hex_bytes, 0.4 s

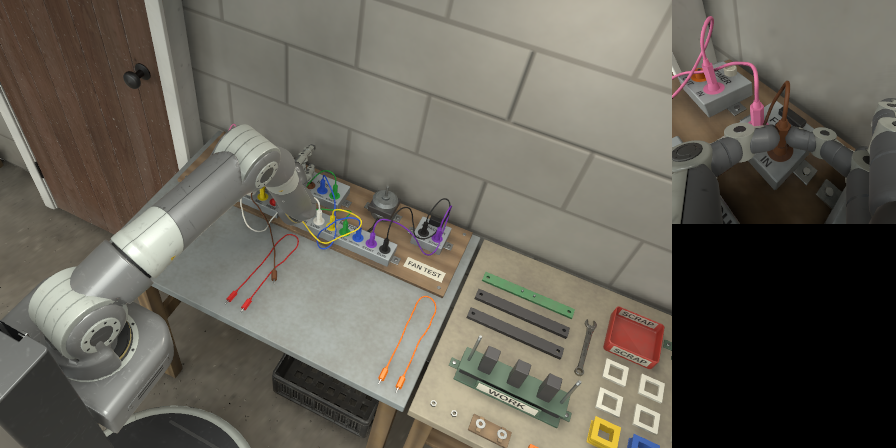R -92 1216 1224, -21 39 90, 96 -6 26, 5, tips 0 -17 159, 30 102 174, 0 12 162, -30 95 176. Base. Camera 1289, 5 77 64, 100 -6 0

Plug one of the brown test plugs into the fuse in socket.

81C8027F68007FF7F4FFF800800800800800800800800800800800800800800800
